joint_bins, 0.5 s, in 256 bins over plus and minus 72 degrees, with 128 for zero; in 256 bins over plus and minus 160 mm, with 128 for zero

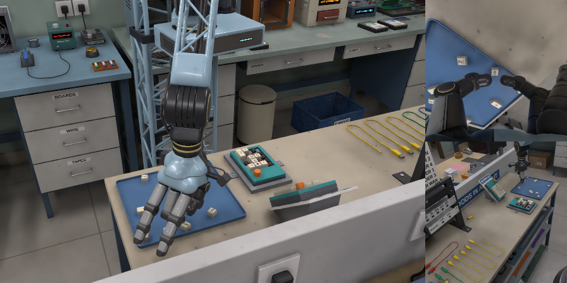R joints 22 50 -11 90 10 36 26, 712 -388 41, 4 -7 -100, 45 -89 8, 15, tips 0 -20 158, 30 124 157, 0 18 160, -30 124 157. Torso joints 563. Camera 1317 -691 686, -71 44 -55, 52 86 1

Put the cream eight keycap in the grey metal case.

128 129 128 128 128 127 128 26 128 128 128 128 128 128 128 128 128 128 128 128 128
